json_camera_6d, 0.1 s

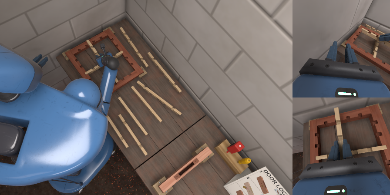R -293 -257 1552, -48 -31 82, 81 -53 27, 15. L -605 -229 1453, 33 -67 66, 92 39 -6, 28. Base. Camera 1482, 9 -34 -94
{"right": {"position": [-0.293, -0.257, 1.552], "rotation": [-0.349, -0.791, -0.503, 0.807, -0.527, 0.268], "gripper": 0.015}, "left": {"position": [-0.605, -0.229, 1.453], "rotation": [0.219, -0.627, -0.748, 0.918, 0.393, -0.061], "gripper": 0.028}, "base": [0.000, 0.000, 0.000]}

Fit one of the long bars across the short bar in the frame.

{"right": {"position": [-0.302, -0.254, 1.561], "rotation": [-0.354, -0.787, -0.505, 0.802, -0.533, 0.270], "gripper": 0.000}, "left": {"position": [-0.605, -0.229, 1.453], "rotation": [0.218, -0.628, -0.747, 0.918, 0.392, -0.061], "gripper": 0.028}, "base": [0.000, 0.000, 0.000]}
